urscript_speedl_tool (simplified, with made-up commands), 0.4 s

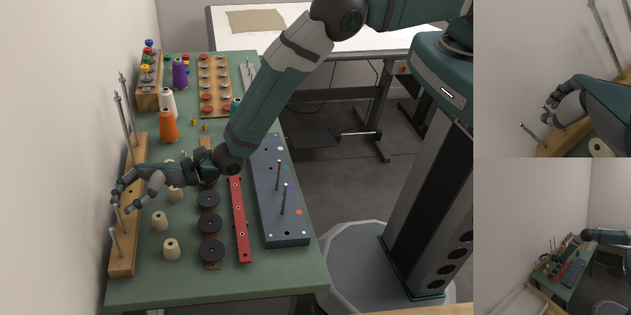R -226 570 493, -56 21 -80, -82 0 57, 20, tips 15 29 124, 21 64 125, 4 65 125. Base. Camera 1513, 0 67 74, 100 0 0

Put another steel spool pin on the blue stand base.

speedl(in_tool([0.005, 0.008, 0.019, 0.02, 0.01, 0.00]), a=5)
rq_move(203)
set_thumb([-0.001, 0.003, 0.000])
set_index([0.000, 0.000, 0.000])
set_middle([0.000, -0.003, 0.000])
set_base([0.000, 0.000, 0.000])
